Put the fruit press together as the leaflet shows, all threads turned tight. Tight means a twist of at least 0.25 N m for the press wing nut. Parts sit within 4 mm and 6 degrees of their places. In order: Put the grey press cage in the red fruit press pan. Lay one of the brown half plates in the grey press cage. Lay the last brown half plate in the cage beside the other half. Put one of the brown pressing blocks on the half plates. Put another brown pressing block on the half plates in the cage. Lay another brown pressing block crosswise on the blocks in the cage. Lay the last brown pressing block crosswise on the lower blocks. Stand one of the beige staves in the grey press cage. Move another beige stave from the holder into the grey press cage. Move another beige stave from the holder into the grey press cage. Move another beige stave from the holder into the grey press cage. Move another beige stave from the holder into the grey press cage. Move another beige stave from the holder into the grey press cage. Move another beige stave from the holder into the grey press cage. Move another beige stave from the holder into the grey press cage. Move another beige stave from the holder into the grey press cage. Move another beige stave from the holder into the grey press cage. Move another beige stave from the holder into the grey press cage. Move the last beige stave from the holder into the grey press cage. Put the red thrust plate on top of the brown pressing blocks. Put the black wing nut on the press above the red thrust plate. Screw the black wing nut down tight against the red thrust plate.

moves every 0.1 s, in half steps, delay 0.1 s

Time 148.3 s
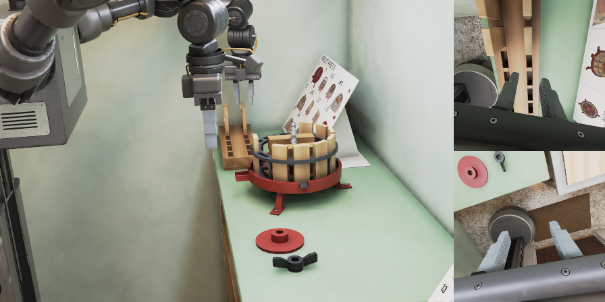C520 R487586511500600500500500400060e448504465 L507629732500600500600500496032e449542727

L498506537500482500500
hold
hold
hold
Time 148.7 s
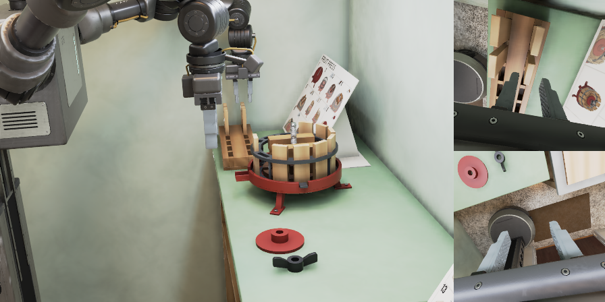C520 R487586511500600500500500400060e448504465 L507630737500600500600500504032e449543727

hold
L499528502
L499554502
L498564501
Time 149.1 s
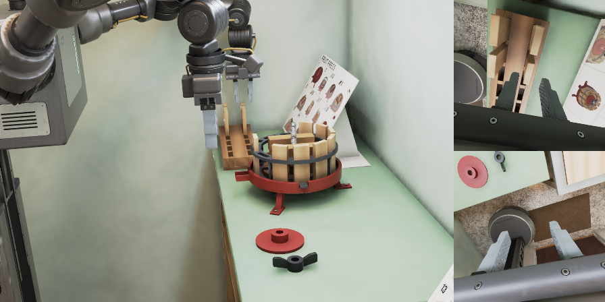C520 R487586511500600500500500400060e448504465 L507633737500600500600500504032e450546727

L500554500501500498468
L500534500
hold
hold
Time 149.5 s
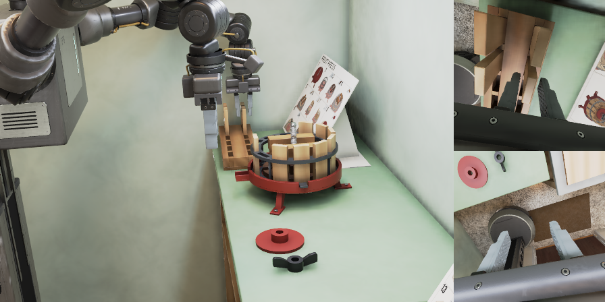C520 R487586511500600500500500400060e448504465 L507642738500600500600500504014e450550727

hold
hold
L500496500
L500474500
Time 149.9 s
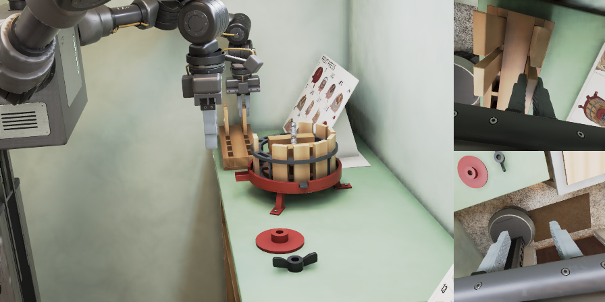C520 R487586511500600500500500400060e448504465 L507641737501600500600499504011e450550727

L498444499
L499408498
L499386498e492428498
L500382492e499422489
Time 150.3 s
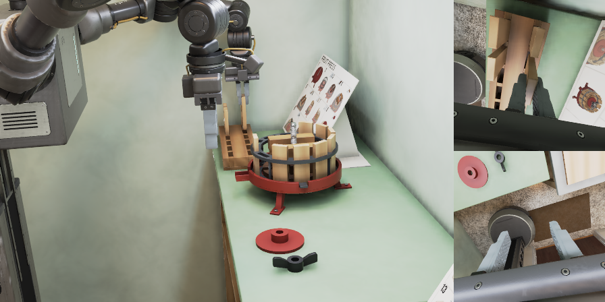C520 R487586511500600500500500400060e448504465 L507625737501600500600499504011e448540728

L500400484e500430485
L504432453501504502500e500444484
L506462423501508502500e505456481
L508480392499514502500e510470480
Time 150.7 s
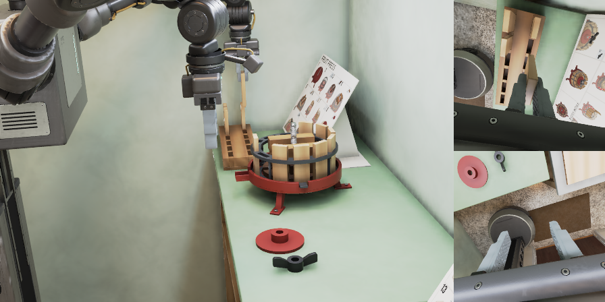C520 R487586511500600500500500400060e448504465 L507609729500600501600500501011e447528725

L509484374498518499500e516470473
L509484368498520499500e522466463
L509484368500520500500e529468454
L509486368500522500500
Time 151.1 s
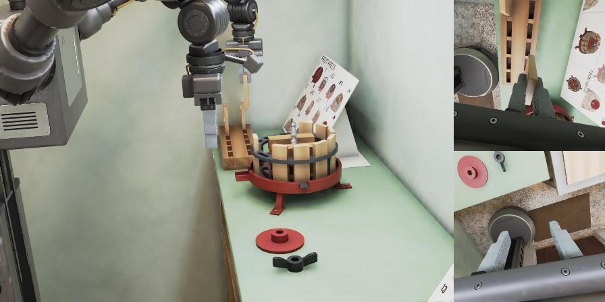C520 R487586511500600500500500400060e448504465 L509606703500600501599500488011e452521718

L511486366498524501500
L511486366498524501500
L511486368498524499500e539474425
L509486368500524500500e535466416
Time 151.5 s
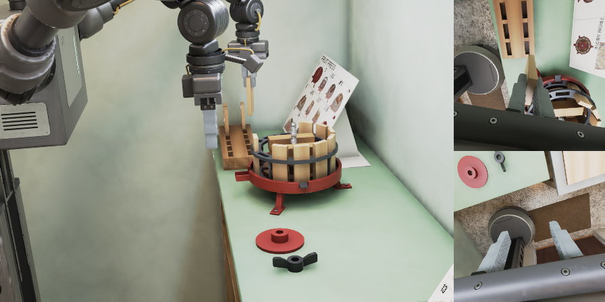C520 R487586511500600500500500400060e448505465 L511603676500600500596500471011e460517705

L508484370500520500500e534472412
L508486370500518500500e534484412
L507492380498516499500e531492415
L507510405498512499500
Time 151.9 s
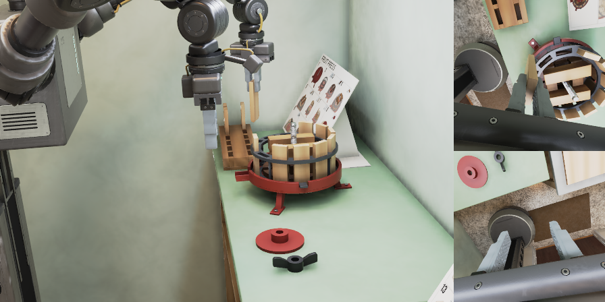C520 R487586511500600500500500400060e448504465 L513600649500600501591500459011e467513687

L505530437498506499500
L503548468
L501552490
L500538500500500500500
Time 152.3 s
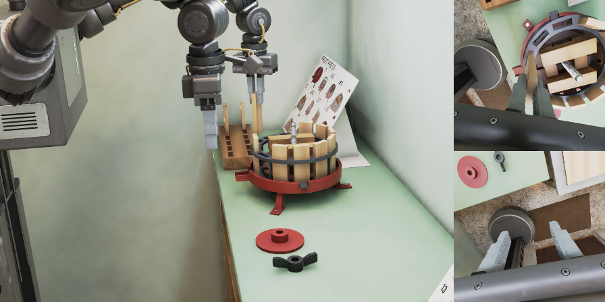C520 R487586511500600500500500400060e448505465 L514607641500600500590500456011e471518681

hold
hold
hold
hold
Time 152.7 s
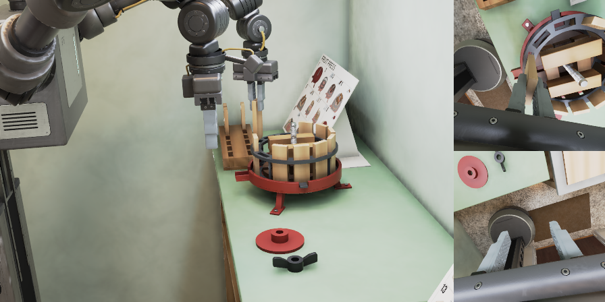C520 R487586511500600500500500400060e448505465 L514609641500600500590500456011e471520681

L499506502
L499510502
L500518500
L500526500
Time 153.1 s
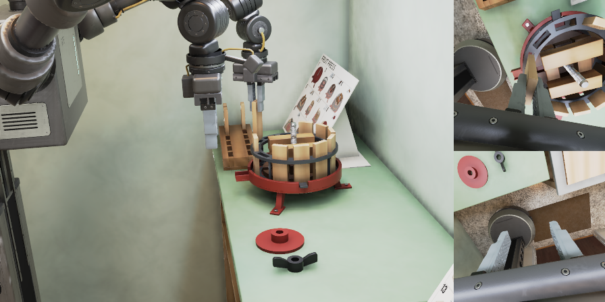C520 R487586511500600500500500400060e448505465 L514611641500600500590500456011e471521681

L500542500
L500554500
L500566500
L500566500
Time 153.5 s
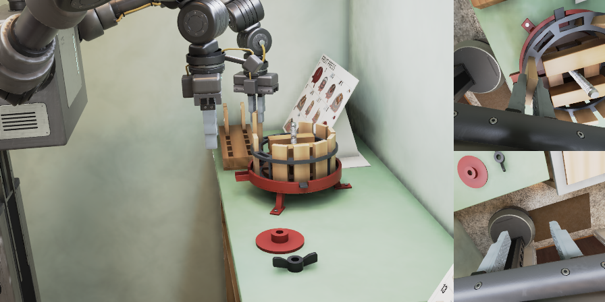C520 R487586511500600500500500400060e448505465 L514621641500600500590500456011e474528681

L500560500
L498548499
L498526499
L500510500
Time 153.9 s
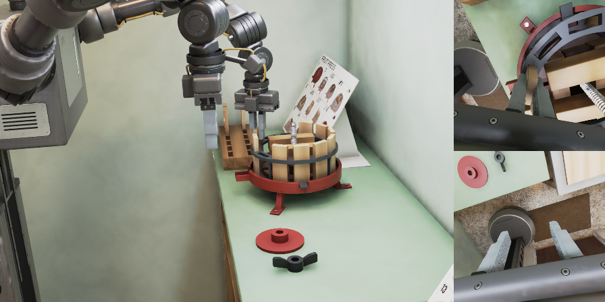C520 R487586511500600500500500400060e448505465 L514631641500600500590500456011e475534681

L500502500
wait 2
L500502500500500500510
L500502500500500500508
hold
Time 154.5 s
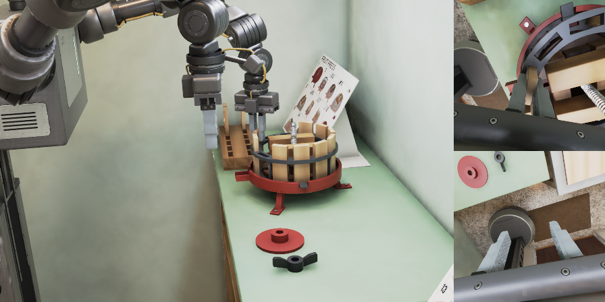C520 R487586511500600500500500400060e448505465 L514631641500600500590500456012e475534681

hold
hold
hold
L498488499e499486498
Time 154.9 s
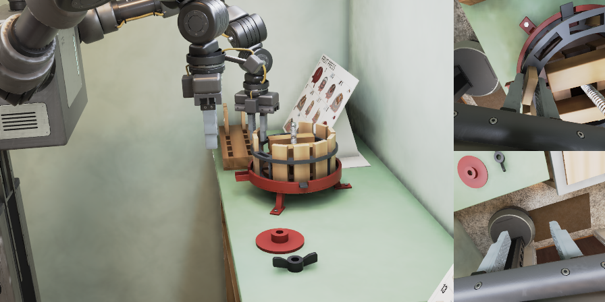C520 R487586511500600500500500400060e448505465 L514631641500600500590500456019e475534681

L498464499e494468500
L498446508e488456507
L494444521500498500500
L488458551502496499500
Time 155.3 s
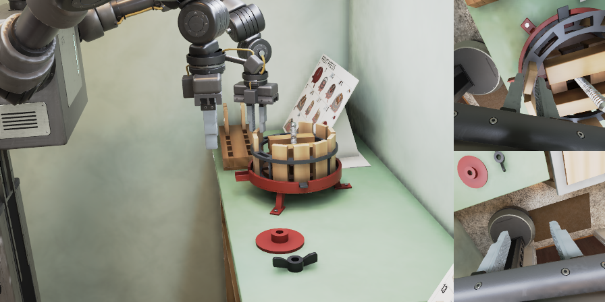C520 R487586511500600500500500400060e448505465 L513622642500600500590500457019e473527683

L482482582504492499500
L477504610506486500513
L474514621507484498500
L473516625507482496500
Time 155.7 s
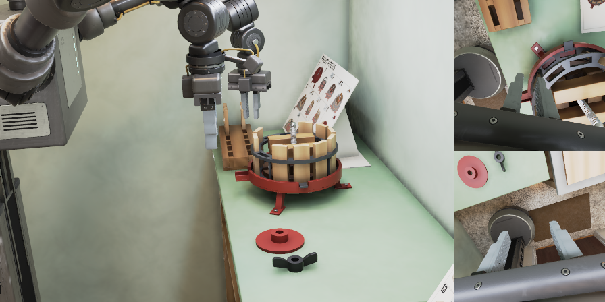C520 R487586511500600500500500400060e448505465 L509620662502600504593500464032e467525698

L470516627509480496500e459500574
L471516625511478497500
L471516623513476497500
L471518623513476499500
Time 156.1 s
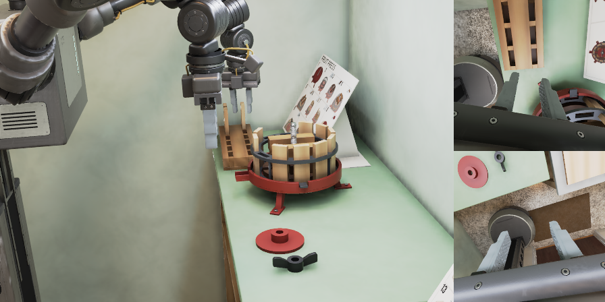C520 R487586511500600500500500400060e448504465 L503623688503599511598499479032e458526713

L472516627511478499500
L472516627511480499500e457512553
L470516627511480499500e456508548
L472516621511480499500e456520548
